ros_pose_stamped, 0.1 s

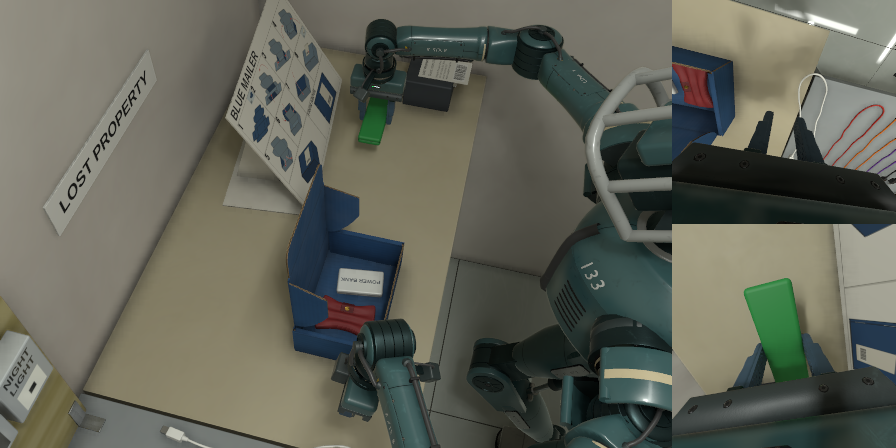R 524 -455 66, 0 0 -100, 100 2 0, 49. L 416 225 139, 21 0 -98, 0 100 0, 30. Base. Camera 332 637 1150, 15 -58 -80, -97 -25 0
right_pose: {position: {x: 0.5244, y: -0.4547, z: 0.0657}, orientation: {x: 0.701, y: 0.713, z: -0.001, w: 0.002}}
right_gripper: {position: 0.0487}
left_pose: {position: {x: 0.4159, y: 0.2250, z: 0.1386}, orientation: {x: -0.001, y: 0.994, z: -0.001, w: 0.106}}
left_gripper: {position: 0.0300}
base: {forward: 0.0000, left: 0.0000, turn_left: 0.000}

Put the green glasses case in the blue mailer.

right_pose: {position: {x: 0.5127, y: -0.4258, z: 0.0877}, orientation: {x: 0.701, y: 0.713, z: -0.002, w: 0.001}}
right_gripper: {position: 0.0449}
left_pose: {position: {x: 0.4159, y: 0.2247, z: 0.1386}, orientation: {x: -0.001, y: 0.994, z: -0.001, w: 0.106}}
base: {forward: -0.0001, left: 0.0000, turn_left: 0.000}
